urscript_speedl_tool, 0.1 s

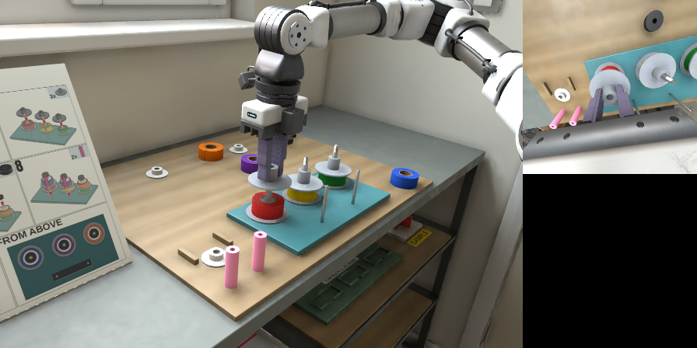R 37 301 677, 0 100 0, 66 0 75, 23. Base. Camera 404, 3 41 91, 100 -7 0

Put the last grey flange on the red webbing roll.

speedl(in_tool([0.002, 0.001, 0.040, 0.00, 0.00, 0.00]), a=5)
rq_move(224)
set_base([0.000, 0.000, 0.00])
